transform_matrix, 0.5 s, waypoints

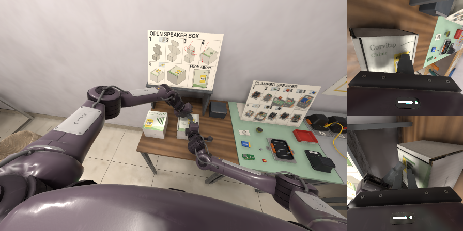R 557 -29 129, 90 14 -42, -42 -4 -91, 10. L 602 -28 123, 3 -62 -79, 3 -78 62, 0. Base. Head 10 52. Camera 129 13 745, 61 10 -79, 17 -99 0
right matrix: 0.138 -0.419 0.897 0.557 -0.990 -0.035 0.136 -0.029 -0.025 -0.907 -0.420 0.129; gripper: 0.010
left matrix: 0.999 0.032 0.026 0.602 0.042 -0.785 -0.618 -0.028 0.000 0.619 -0.786 0.123; gripper: 0.000
base: 0.000 0.000 0.000
head: 0.166 0.907

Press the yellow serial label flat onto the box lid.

right matrix: 0.138 -0.419 0.898 0.552 -0.990 -0.036 0.136 -0.030 -0.024 -0.907 -0.420 0.132
left matrix: 0.999 0.033 0.027 0.602 0.043 -0.787 -0.615 -0.027 0.001 0.616 -0.788 0.123
